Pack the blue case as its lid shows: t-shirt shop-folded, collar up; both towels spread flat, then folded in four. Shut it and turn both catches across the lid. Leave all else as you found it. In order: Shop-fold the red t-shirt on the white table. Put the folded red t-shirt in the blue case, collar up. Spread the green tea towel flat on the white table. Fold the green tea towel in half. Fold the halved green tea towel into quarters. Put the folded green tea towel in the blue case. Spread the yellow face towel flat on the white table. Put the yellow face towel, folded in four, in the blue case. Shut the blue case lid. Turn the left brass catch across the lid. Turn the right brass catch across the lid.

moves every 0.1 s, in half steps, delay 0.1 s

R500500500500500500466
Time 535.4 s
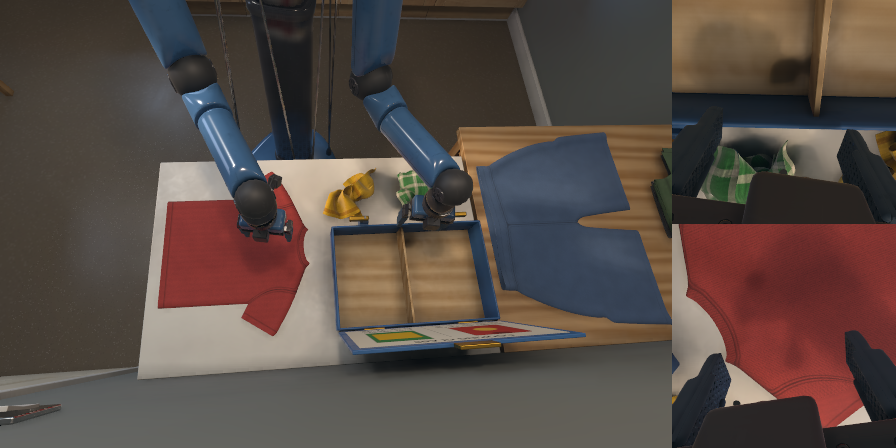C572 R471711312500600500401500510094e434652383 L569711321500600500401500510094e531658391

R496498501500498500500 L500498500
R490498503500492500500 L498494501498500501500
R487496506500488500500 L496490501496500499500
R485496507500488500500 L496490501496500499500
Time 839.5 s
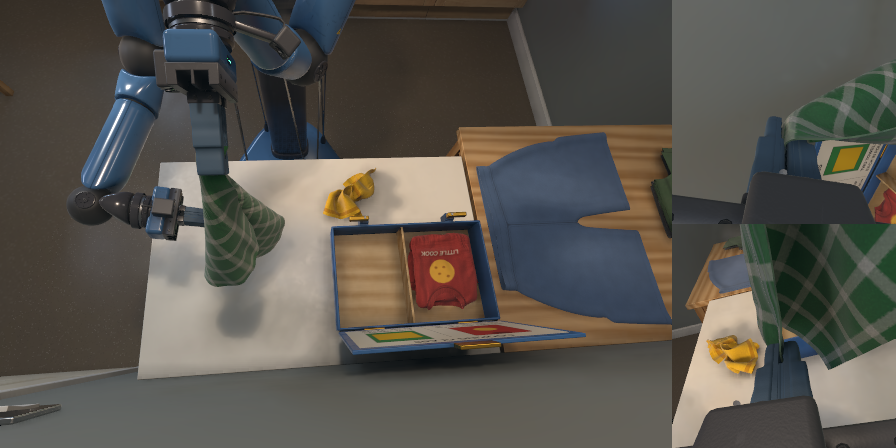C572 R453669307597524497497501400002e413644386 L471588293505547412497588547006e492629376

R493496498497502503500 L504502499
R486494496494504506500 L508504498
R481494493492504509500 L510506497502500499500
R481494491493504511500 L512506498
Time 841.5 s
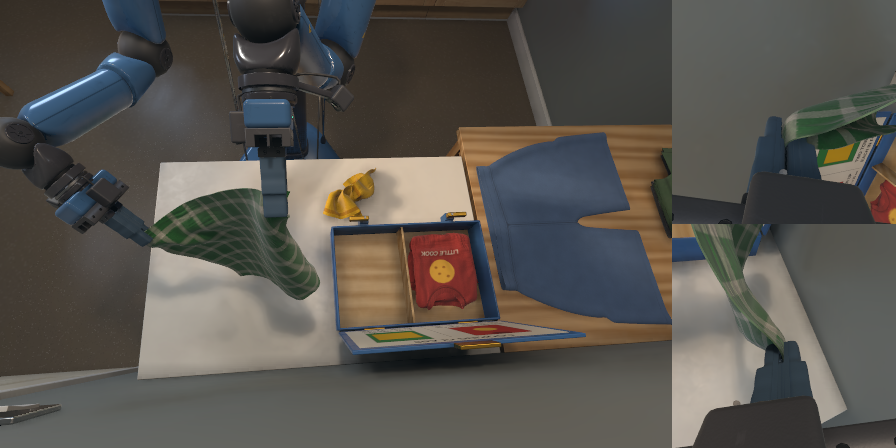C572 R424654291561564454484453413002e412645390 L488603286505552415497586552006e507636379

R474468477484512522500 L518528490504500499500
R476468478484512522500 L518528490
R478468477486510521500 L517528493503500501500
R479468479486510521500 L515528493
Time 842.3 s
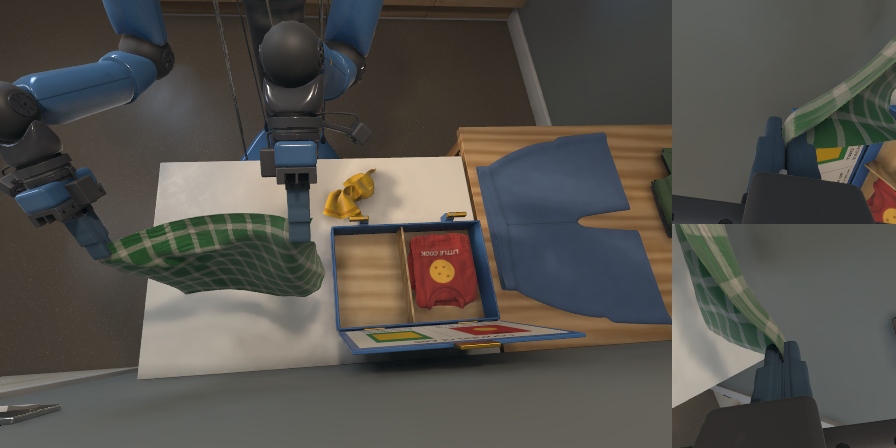C572 R414641281530566431491430429002e413644387 L495616282505555417497584555006e513640383

R488470481488508516500 L510524493
R488472483488508516500 L510524493503500501500
R491474486490508514500 L508524493
R494476487492506513500 L506520494
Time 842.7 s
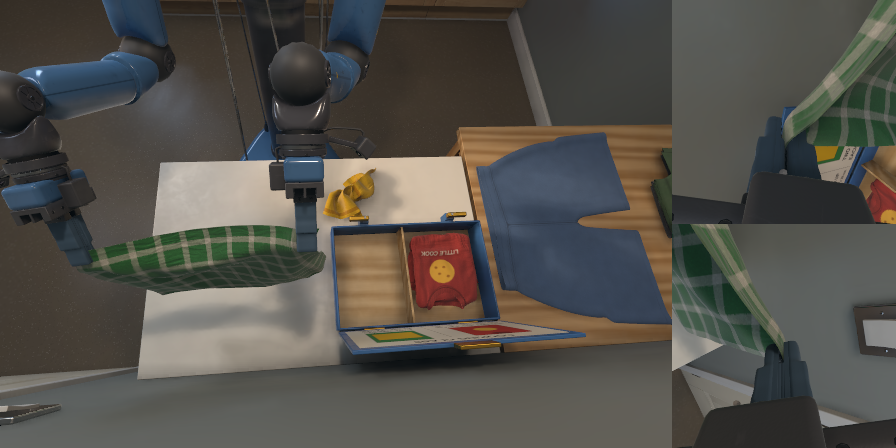C572 R411634277517563424497423436002e414644386 L497622280505556417497583556006e515641385

R494478487491506511500 L505518496502500499500
R495478489491504511500 L505516496
R495482491493504511500 L505514496
R498484492496504508500 L503512497
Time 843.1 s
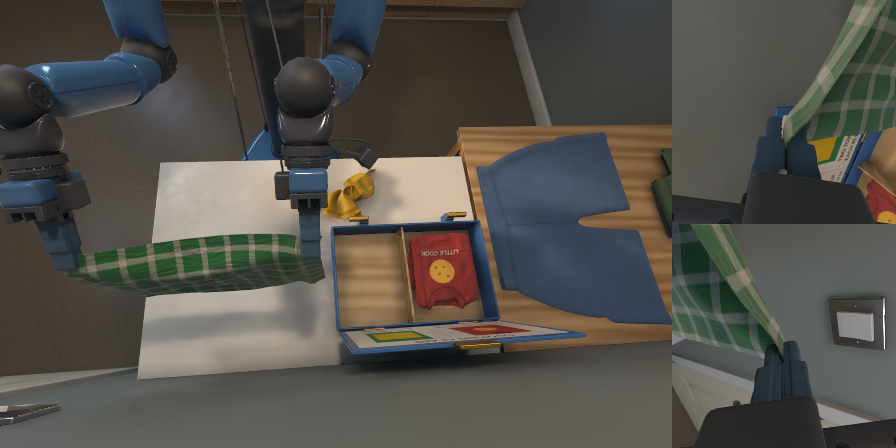C572 R410629274508559420501419441002e415643384 L498626279505557418497582557006e516641386

R499490496497502503500
hold
hold
hold
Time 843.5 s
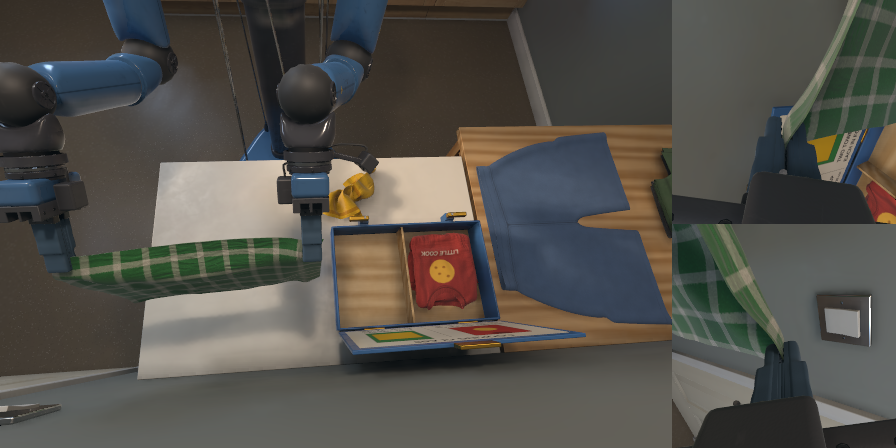C572 R410627273505557418503418443002e415643384 L499628278505557418497582557006e516642387

hold
hold
L503500501
hold
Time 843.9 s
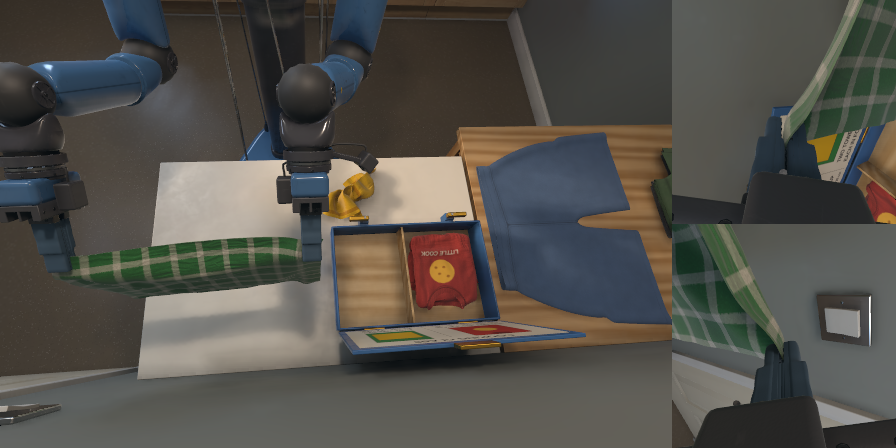C572 R410627273505557418503418443002e415643384 L499627278505557418497582557006e516642387

hold
hold
hold
hold
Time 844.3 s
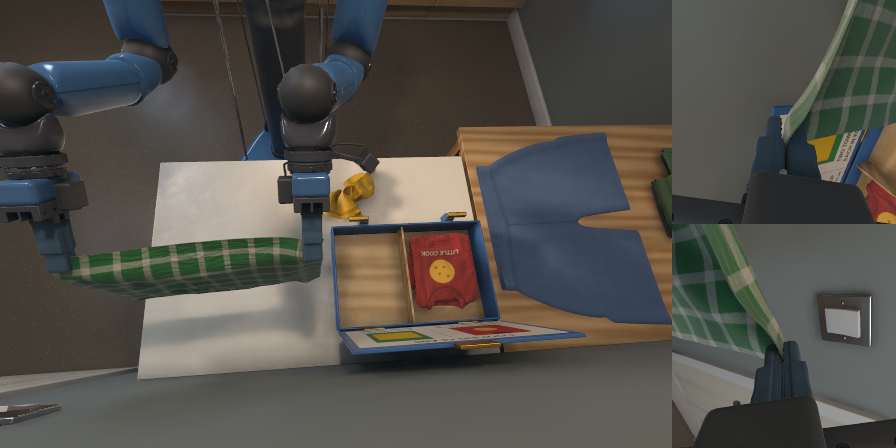C572 R410627273505557418503418443002e415643384 L499628278505557418497582557006e516642387

hold
hold
hold
hold
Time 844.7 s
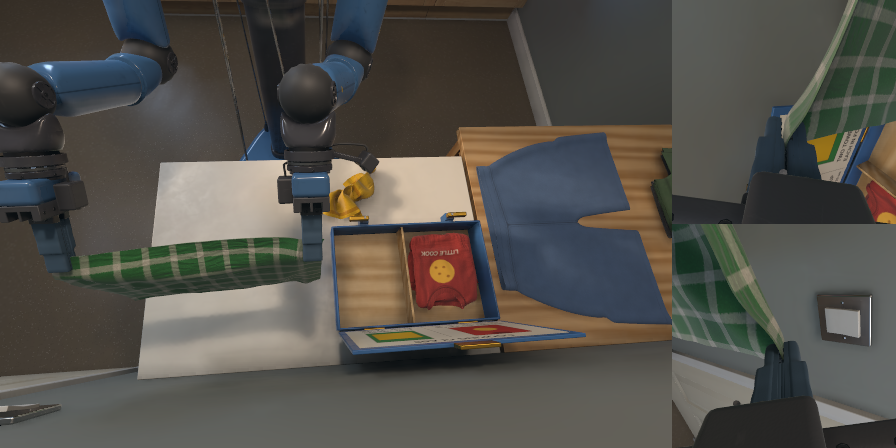C572 R410627273505557418503418443002e415643384 L499628278505557418497582557006e516642387

hold
hold
R500500500
R500508500e500508500 L500506500e499506498
R501520502e500520500 L500518500e499520498
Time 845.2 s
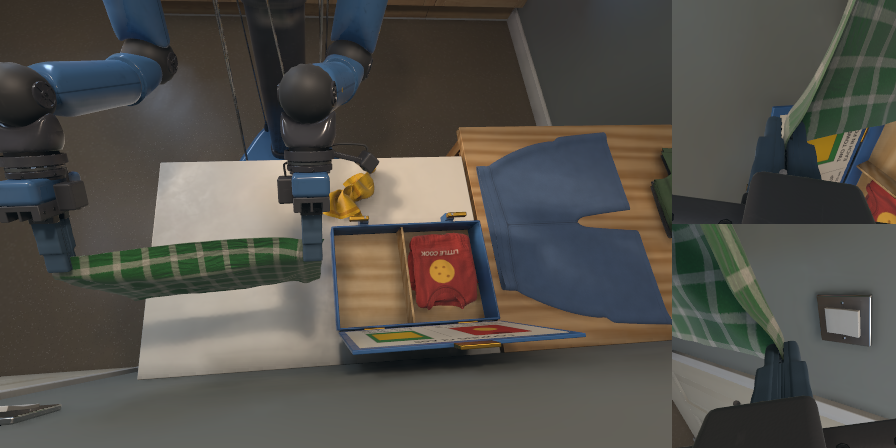C572 R410627273505557418503418443002e415643384 L499628278505557418497582557006e516642387

R501532502e499534498 L500532500e499534498
R500540500e500542500 L500542500e500542500
R499550498e501544504 L500552500e501544504
R500550500e501542504 L500550500e501542504
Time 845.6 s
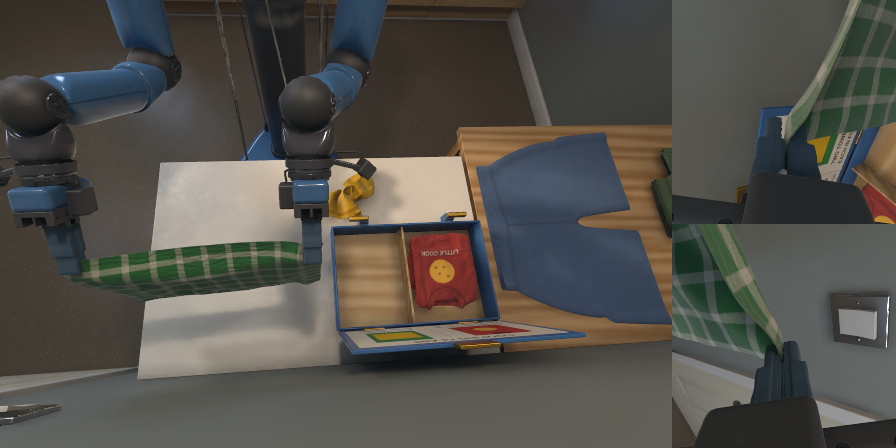C572 R410634273505557418503418443002e415650384 L499634278505557418497582557006e516648387

R501542502e501542502 L501544502e500540500
R501542502e500542500 L501542502e500542500
R500542500e500542500 L501542502e499542498
R500540500e499542498 L500540500e499540498
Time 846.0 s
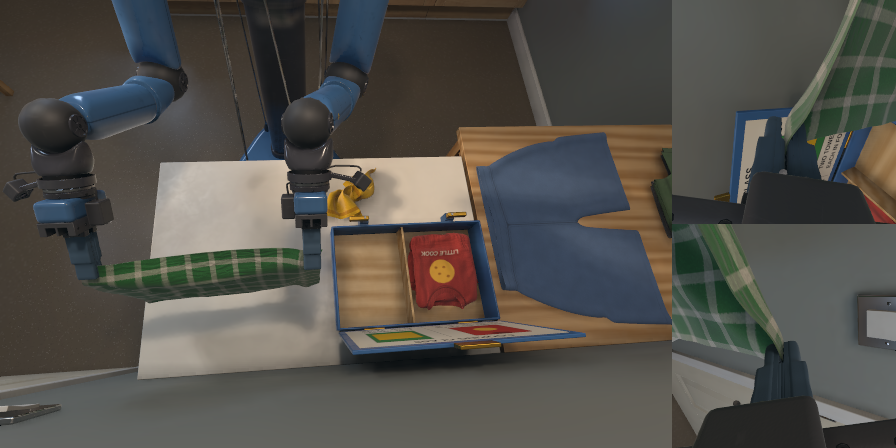C572 R410645273505557418503418443002e415659385 L499645278505557418497582557006e517658388

R500538500e499540498 L500538500e499540496
R500540500e500540500 L500540500e499540498
R500540500e500540500 L500540500e500540500
R501538502e500540500 L501538502e499540498
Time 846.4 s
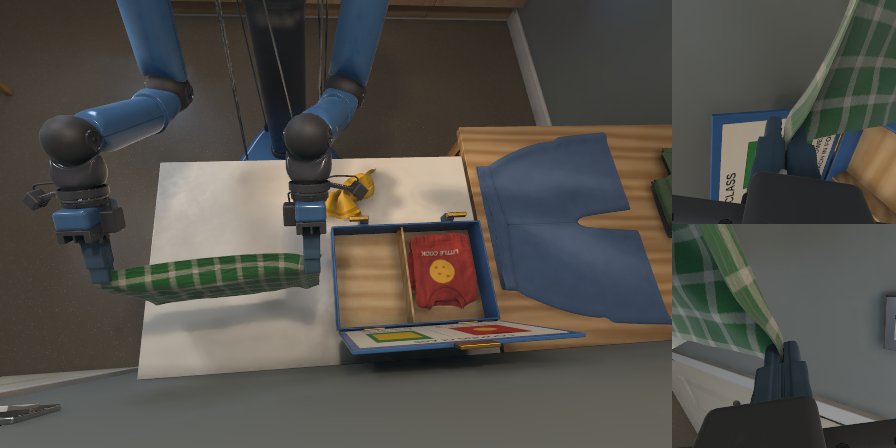C572 R410654273505557418503418443002e415669385 L499654278505557418497582557006e517667388

R501538502e499540498 L501538502e499540498
R500536500e499540496 L500536500e499540496
R500528500e500538492 L500528500e498538492
R500516500e500524494 L500516500e498524492
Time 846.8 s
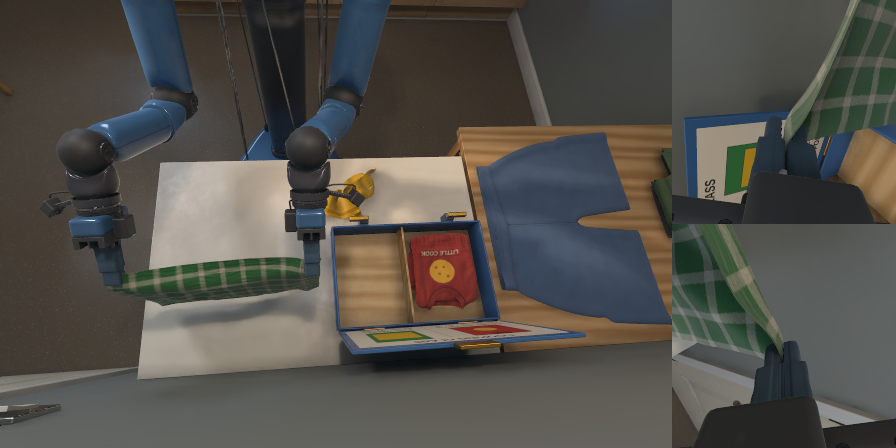C572 R410663273505557418503418443002e415678384 L499663278505557418497582557006e517676388

hold
hold
hold
hold
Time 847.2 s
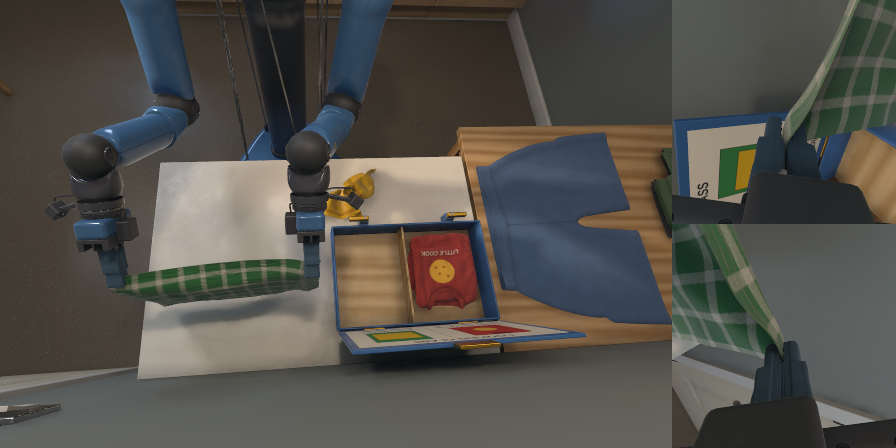C572 R410665273505557418503418443002e415681383 L499665278505557418497582557006e516679387

hold
hold
hold
hold
